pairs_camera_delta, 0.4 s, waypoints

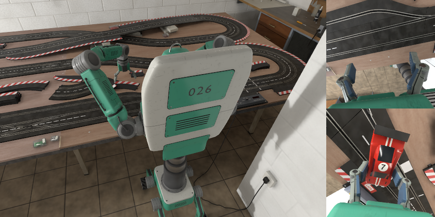R 142 -166 1636, -3 74 68, 47 -59 66, 59. L -256 -198 1408, -1 74 68, 96 -19 23, 116. Base. Camera 1080, 2 -74 -68

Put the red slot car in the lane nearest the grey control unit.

R: position x=+99 y=-10 z=+12 rotation rx=+0.1 ry=+18.5 rz=+17.0 grip=-10 | L: position x=+1 y=+0 z=+0 rotation rx=+0.0 ry=-0.1 rz=+0.1 | base forward=+0 left=+0 turn_left=+0.0
